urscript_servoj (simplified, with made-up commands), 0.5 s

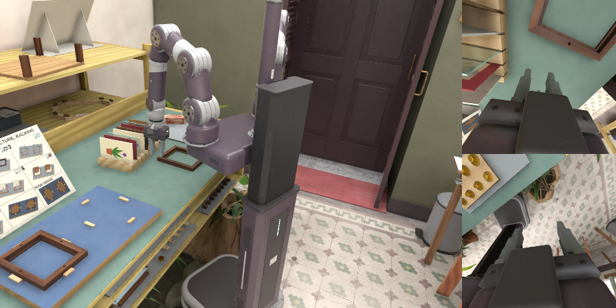R joints 52 -4 42 116 0 26 -52, 224 -402 172, 0 -1 -100, -1 -100 1, 71. L joints 0 14 43 114 -4 9 -57, 331 191 85, 0 1 -100, -87 -49 -1, 33. Torso joints 796. Base. Camera -789 947 786, 60 -65 -46, -71 -70 6
right: servoj([0.9157, -0.0681, 0.7257, 2.0187, -0.0035, 0.4545, -0.9041])
right: rq_move(62)
left: servoj([0.0031, 0.2512, 0.7442, 1.9818, -0.0638, 0.1624, -1.0001])
left: rq_move(165)
set_torso([0.796])
set_base([0.000, 0.000, 0.0000])

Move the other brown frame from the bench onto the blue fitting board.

right: servoj([0.9164, -0.0675, 0.7255, 2.0182, -0.0017, 0.4554, -0.9064])
left: servoj([-0.2656, 0.3342, 0.6887, 1.8784, -0.0046, 0.2407, -1.5544])
